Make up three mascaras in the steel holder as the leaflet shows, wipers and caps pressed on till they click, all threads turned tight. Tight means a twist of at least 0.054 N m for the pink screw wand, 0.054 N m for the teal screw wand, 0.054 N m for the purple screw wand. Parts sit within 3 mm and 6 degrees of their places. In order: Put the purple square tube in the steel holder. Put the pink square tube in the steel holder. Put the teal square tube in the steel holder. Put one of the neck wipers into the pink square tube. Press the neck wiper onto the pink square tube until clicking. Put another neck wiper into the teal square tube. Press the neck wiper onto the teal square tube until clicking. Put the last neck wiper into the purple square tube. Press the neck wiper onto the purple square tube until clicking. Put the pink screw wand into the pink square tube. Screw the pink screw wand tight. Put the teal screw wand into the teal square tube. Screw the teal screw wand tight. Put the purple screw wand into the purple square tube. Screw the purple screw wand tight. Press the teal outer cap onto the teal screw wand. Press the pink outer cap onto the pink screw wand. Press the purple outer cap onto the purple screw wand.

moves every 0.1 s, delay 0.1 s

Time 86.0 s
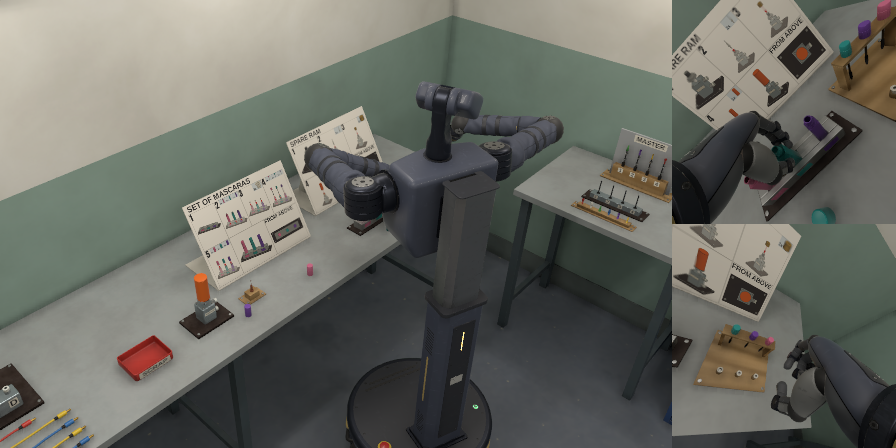C537 R592835805500600500455500589011t518529606i518565608m506543574r490540566l478539560e672771744 L532861766499600504554504416013t515467623i524440624m506438625r490457556l478458551e481779710

hold
hold
Lt501490497i499504499m500505498
Lt500499500i500501500m500501500
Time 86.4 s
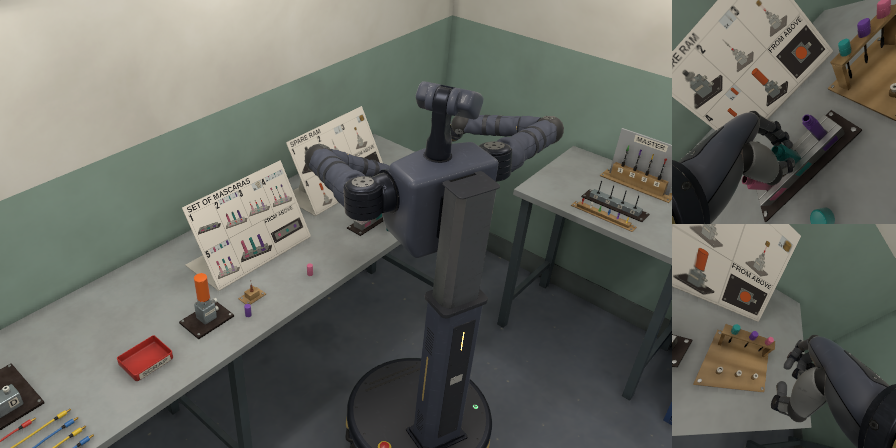C537 R592835805500600500455500589011t518529606i518565608m506543574r490540566l478539560e672771744 L532862766499600504554504416013t515467623i524440624m506438625r490457556l478458551e481779710

L500500500t500501500i500499500m500499500
Lt500503500i500497500m500498500
Lt500503500i500496500m500496500
Lt500506500i500494500m500494500r500501502l500501501
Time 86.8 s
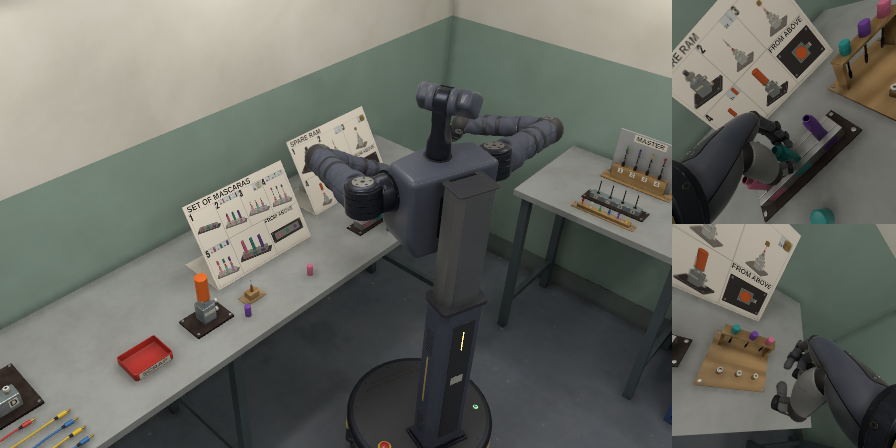C537 R592835805500600500455500589011t518529606i518565608m506543574r490540566l478539560e672771744 L532862766499600504554504416016t515469624i524438624m507436625r490457556l478458551e481779710

Lt500506500i500495500r500502504l501502503
Lr500503505l501502506
Li500498501r500501506l500501504
Lt500501501i500498501
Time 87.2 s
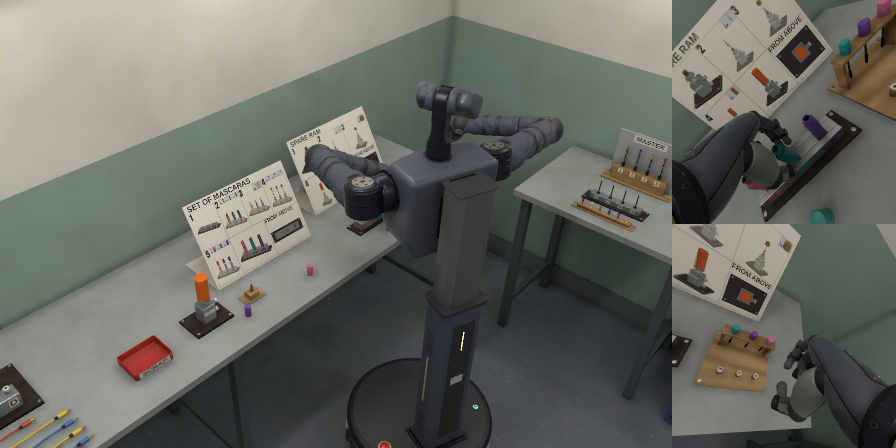C537 R592835805500600500455500589011t518529606i518565608m506543574r490540566l478539560e672771744 L532862766499600504554504416028t514475624i524432624m507431625r490459559l478460554e481779710

R495506498500502500500 Lr500500504l500500502
R486518495499507500500 L500499500r500500502
R477530491498512500500 L500493500r500500502
R470538489498516500500 L499480500t501500500l501500502
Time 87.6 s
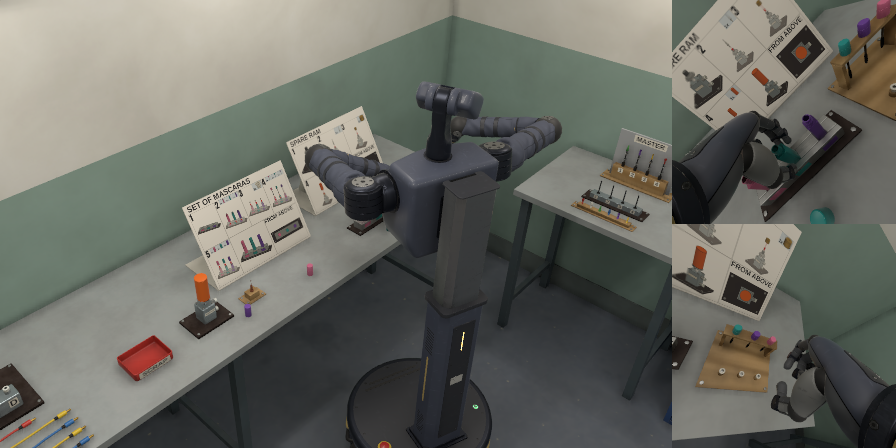C537 R588840804500600499461501592011t518529606i518565608m506543574r490540566l478539560e668774748 L533862766499600504554504416031t514476625i524430625m507430625r490460565l478460557e481778710

R468542488498517499500 L493469496e487477497
R470544488499517499500 L482463489500501500500e476472491
R475542490499515499500 L469467481l500501501e464472483
R483536493499511500500 L457477474499502499500e454476473
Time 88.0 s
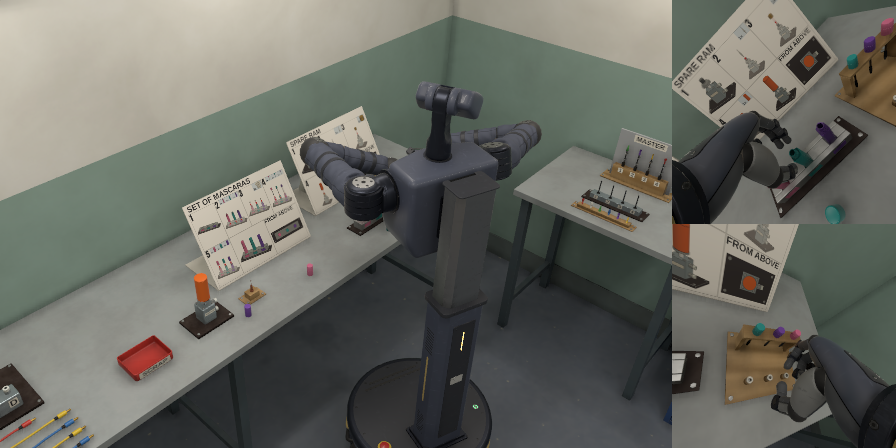C537 R577856799500600496482504598011t518529606i518565608m506543574r490540566l478539560e656782755 L529851764499600505553504416031t515476625i524430625m507430625r490459566l479460559e476771708

R491525496499506500500 L449486469e452482466
R497511498 L447490467499502500500e452484460
L448493467498503501500e454486455
L448492467e456487449
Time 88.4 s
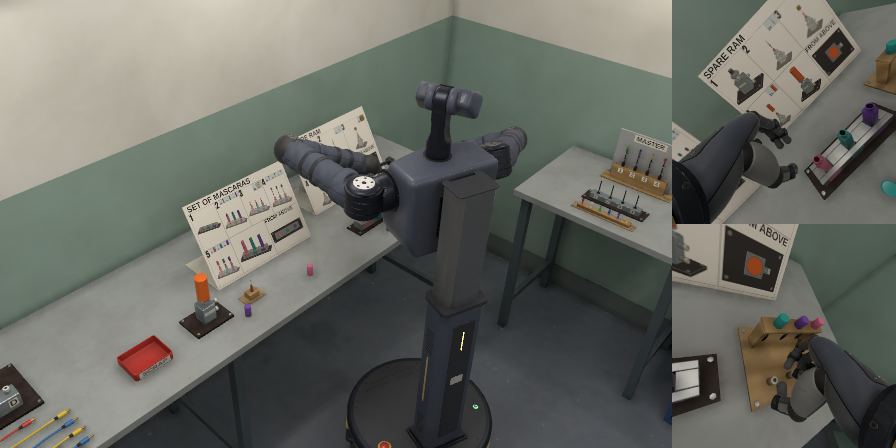C537 R572867797500600495493505600011t518529606i518565608m506543574r490540566l478539560e648788757 L509843751500600504551503414031t515476625i524430625m507430625r490459566l478461560e456762694

L447493467499502500500e461491444
L447493468499502500500e465490440
L447493468498502500500e470491436
L447493468499502500500e474502428
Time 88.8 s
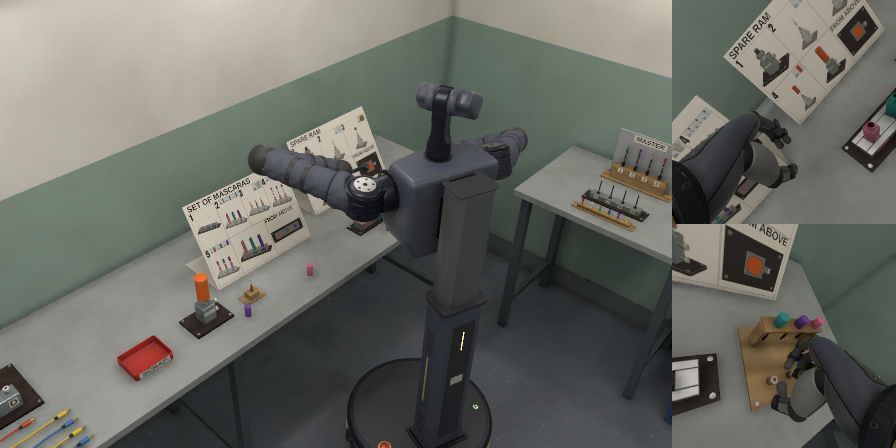C537 R572867797500600495492505600011t518529606i518565608m506543574r490540566l478539560e648788757 L484839735500600502548502412031t515476625i524430625m507430625r490459566l478461560e436757663

L450494468499502500500e479509424
L453494471499502500500e488512430
L460494476e495511442
L469496481
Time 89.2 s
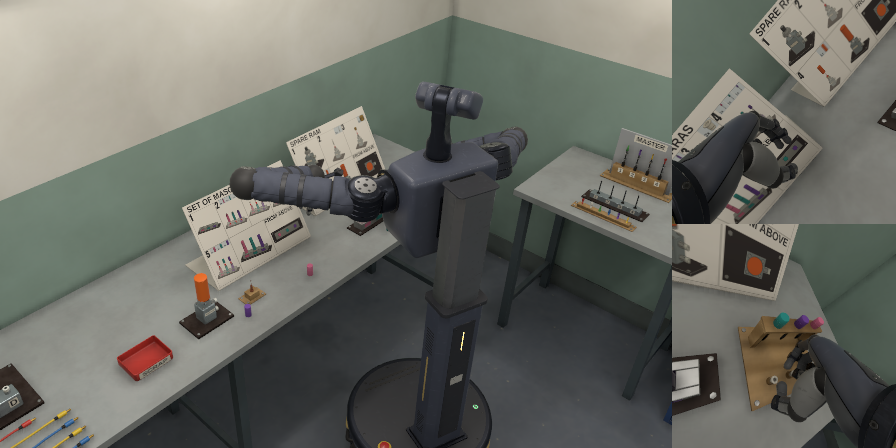C537 R572867797500600495492505600011t518529606i518565608m506543574r490540566l478539560e648788757 L466837724501600501545501411031t515476625i524430625m507430625r490459566l478461560e431760640

L479497487499500500500
L490499494
hold
hold
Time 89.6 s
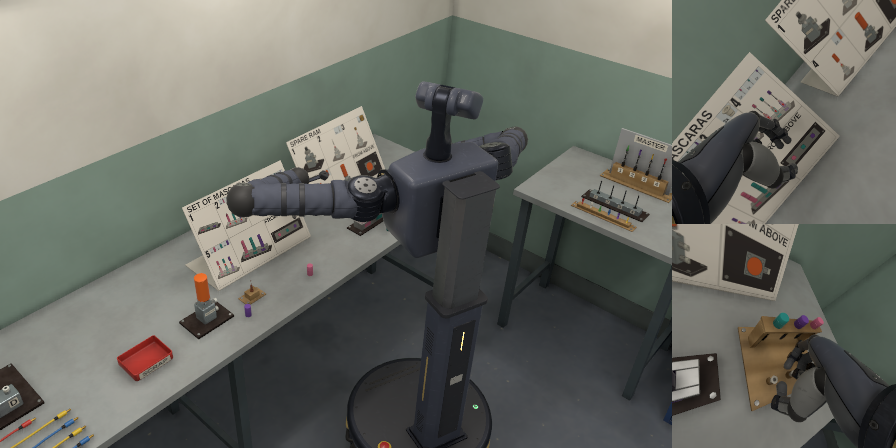C537 R572867797500600495492505600011t518529606i518565608m506543574r490540566l478539560e648788757 L456836717501600500545500411031t515476625i524430625m507430625r490459566l478461560e431763626

hold
R500505500501500500500
R501510501
R501514501
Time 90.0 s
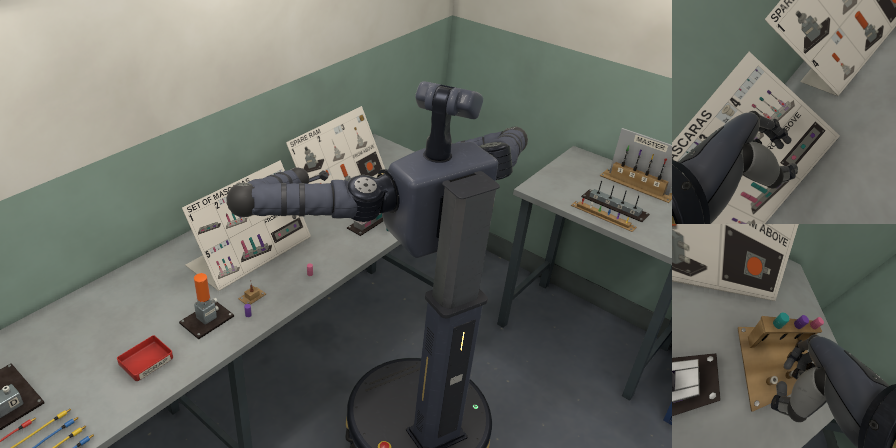C537 R572867797500600496492504600011t518529606i518565608m506543574r490540566l478539560e648789757 L456836717501600500545500411031t515476625i524430625m507430625r490459566l478461560e431762627

R500514501
R500511499
R500506499
R500502500
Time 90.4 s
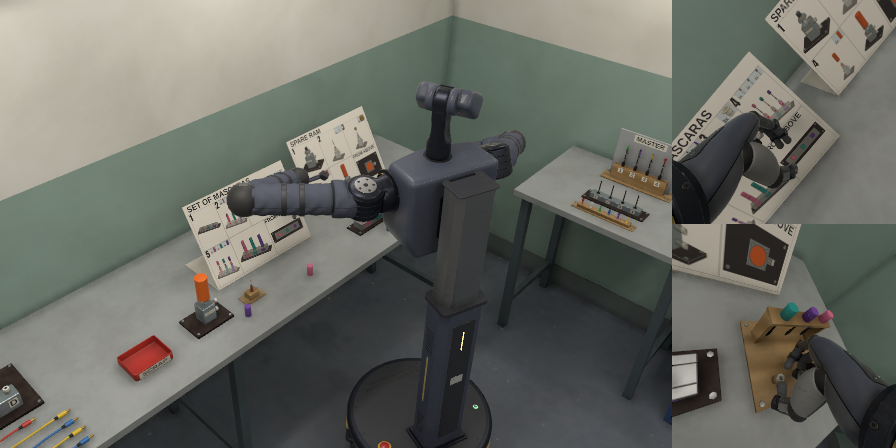C537 R573873797500600496492504600011t518529606i518565608m506543574r490540566l478539560e647791757 L456836718501600500545500411031t515476625i524430625m507430625r490459566l478461560e431762627

hold
hold
Rt500505500i500495500
hold
Ri500494500
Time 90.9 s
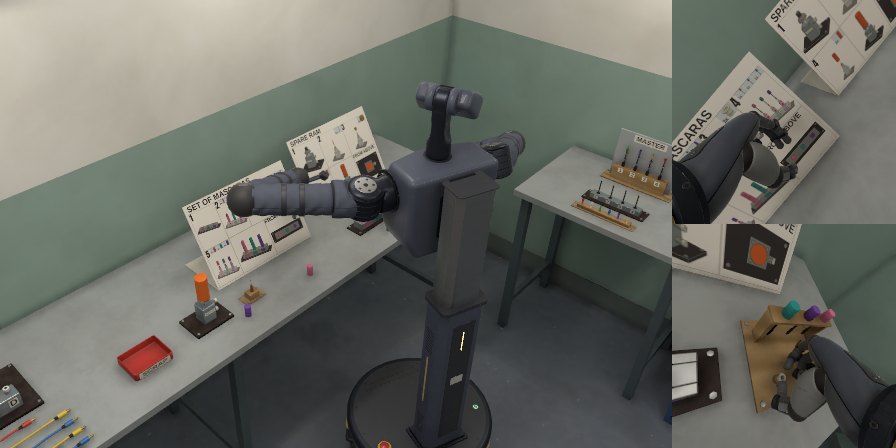C537 R573874797500600496492504600006t517532606i518562608m506543574r490540566l478539560e647792757 L456836717501600500545500411031t515476625i524430625m507430625r490459566l478461560e431762627

Ri501494500
R500500500500500499500t500497500i501494500
Ri501494500
Ri501494499
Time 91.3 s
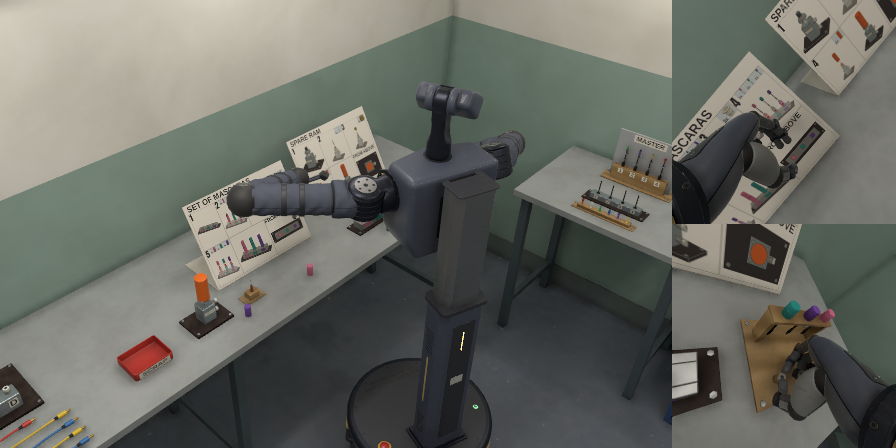C537 R573873797501600496492504600003t517532606i519556609m506543574r490540566l478539560e647792757 L456836717501600500545500411031t515476625i524430625m507430625r490459566l478461560e431762627

Rt500501500i500499499
Rt500504499i500498498m500500497r500500498l501501498
Rr500500497
Rt500503499i500497498m500500497l501500497
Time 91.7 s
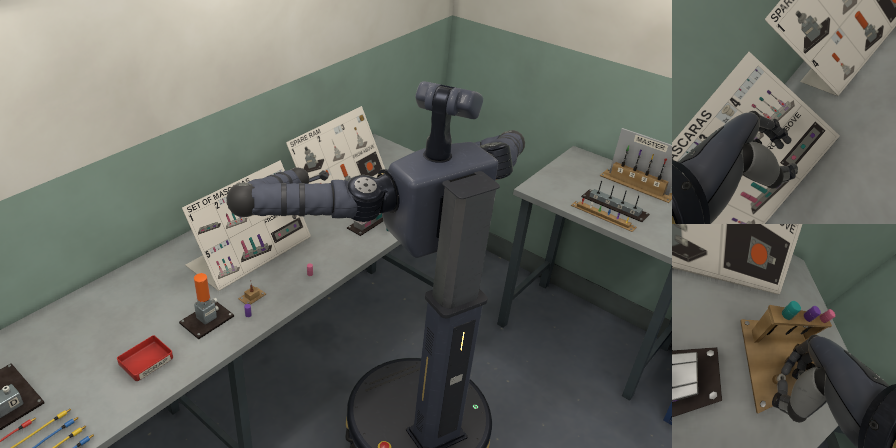C537 R572873797501600496492504600002t517532606i519555608m506544573r490540565l479539559e647792757 L456836717501600500545500411031t515476625i524430625m507430625r490459566l478461560e431762627

Rm500500497r500500497l500500497
R500499500m500500497r500500497
R500496500m500500497r500500497l500500498
R499485500
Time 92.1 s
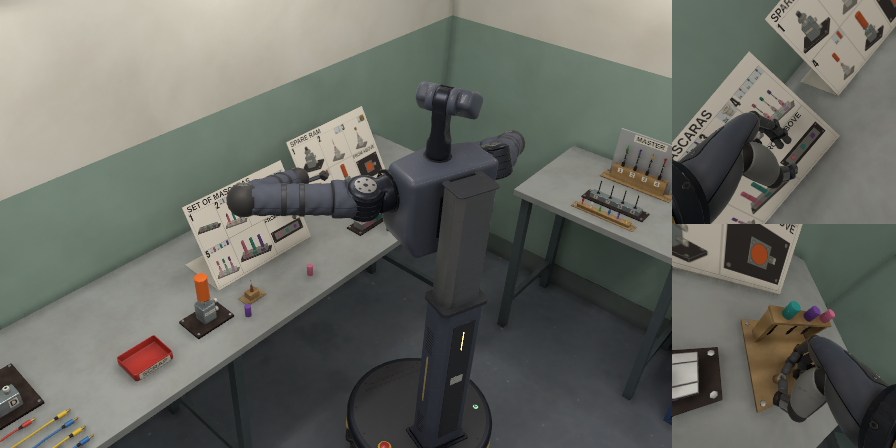C537 R572873797501600496492504600001t518533607i519555608m506544569r490540561l479539555e647791757 L456836718501600500545500411031t515476625i524430625m507430625r490459566l478461560e431762627

R496471498500500498500m500501498r500501498l500501498
R488460491500500496500e494483508
R477454482500500494500
R465456474500500492500
